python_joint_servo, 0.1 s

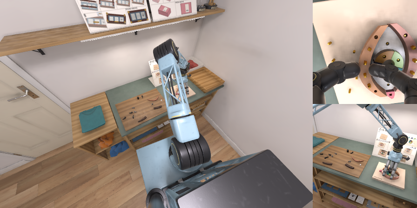R joints 6 62 -38 85 41 47 128, 714 -397 49, -4 -6 -100, -100 8 3, 13, tips 0 -20 159, 30 118 163, 0 16 161, -30 117 163. Torso joints 522. Camera 9 177 904, 55 -21 -81, -36 -93 0
arm.servo_j([0.111, 1.088, -0.657, 1.476, 0.712, 0.825, 2.230])
arm.gripper.move(0.013)
arm.move_thumb(0.000, -0.020, 0.159)
arm.move_index(0.030, 0.118, 0.163)
arm.move_middle(0.000, 0.016, 0.161)
arm.move_ring(-0.030, 0.117, 0.163)
torso.move(0.522)

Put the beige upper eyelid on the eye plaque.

arm.servo_j([0.113, 1.094, -0.654, 1.475, 0.716, 0.819, 2.229])
arm.gripper.move(0.000)
arm.move_thumb(0.000, -0.011, 0.154)
arm.move_middle(0.000, 0.003, 0.154)
